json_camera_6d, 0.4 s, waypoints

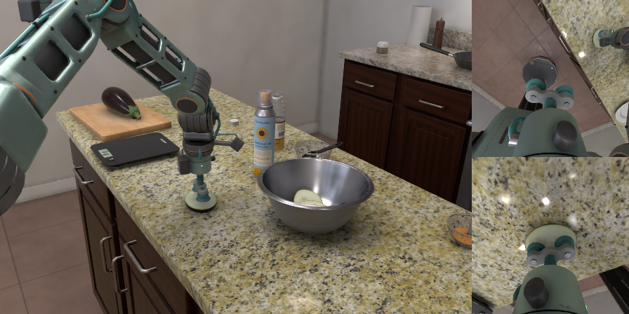R -80 85 1082, 1 91 41, 27 39 -88, 40. L -351 -200 895, 0 92 40, 94 14 -32, 40. Camera 540, 0 -92 -40
{"right": {"position": [-0.080, 0.085, 1.082], "rotation": [0.961, -0.124, 0.246, 0.275, 0.388, -0.880], "gripper": 0.040}, "left": {"position": [-0.351, -0.200, 0.895], "rotation": [0.349, -0.378, 0.857, 0.937, 0.138, -0.321], "gripper": 0.040}}

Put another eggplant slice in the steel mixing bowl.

{"right": {"position": [-0.080, 0.098, 1.088], "rotation": [0.961, -0.125, 0.246, 0.275, 0.388, -0.880], "gripper": 0.040}, "left": {"position": [-0.351, -0.200, 0.895], "rotation": [0.349, -0.379, 0.857, 0.937, 0.138, -0.321], "gripper": 0.040}}
